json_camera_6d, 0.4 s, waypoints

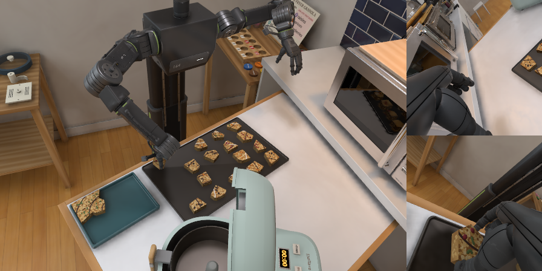R -171 97 1211, -5 71 71, -31 -68 66, 33, tips 13 8 105, 12 70 105, 5 37 56, -8 33 51, -18 33 46. L 341 -284 1288, -6 71 70, -53 -62 58, 81, tips 13 10 103, 18 -89 104, 3 -90 105, -11 -90 102, -24 -88 86. Base. Camera 991, 5 -70 -71
{"right": {"position": [-0.171, 0.097, 1.211], "rotation": [-0.949, 0.188, -0.253, -0.311, -0.682, 0.662], "gripper": 0.033, "thumb": [0.013, 0.008, 0.105], "index": [0.012, 0.070, 0.105], "middle": [0.005, 0.037, 0.056], "ring": [-0.008, 0.033, 0.051], "little": [-0.018, 0.033, 0.046]}, "left": {"position": [0.341, -0.284, 1.288], "rotation": [-0.845, 0.342, -0.412, -0.532, -0.617, 0.579], "gripper": 0.081, "thumb": [0.013, 0.010, 0.103], "index": [0.018, -0.089, 0.104], "middle": [0.003, -0.090, 0.105], "ring": [-0.011, -0.090, 0.102], "little": [-0.024, -0.088, 0.086]}, "base": [0.000, 0.000, 0.000]}

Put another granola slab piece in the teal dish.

{"right": {"position": [-0.210, 0.111, 1.182], "rotation": [-0.952, -0.246, 0.181, 0.301, -0.667, 0.682], "gripper": 0.018, "thumb": [0.013, 0.014, 0.105], "index": [0.013, 0.063, 0.105], "middle": [0.005, 0.037, 0.055], "ring": [-0.008, 0.034, 0.050], "little": [-0.018, 0.034, 0.045]}, "left": {"position": [0.340, -0.284, 1.287], "rotation": [-0.845, 0.342, -0.411, -0.532, -0.617, 0.579], "gripper": 0.081, "thumb": [0.013, 0.010, 0.103], "index": [0.018, -0.089, 0.104], "middle": [0.003, -0.090, 0.105], "ring": [-0.011, -0.090, 0.102], "little": [-0.024, -0.088, 0.086]}, "base": [0.000, 0.000, 0.000]}
